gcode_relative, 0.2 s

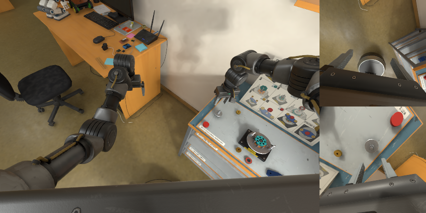R 584 -375 85, -1 1 -100, -7 100 1, 50. L 621 121 148, 0 0 -100, 0 -100 0, 110. Base. Camera 121 -3 768, 55 -3 -83, -5 -100 0

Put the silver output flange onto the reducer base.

T1 G91 G1 X10.0 Y6.6 Z-16.3
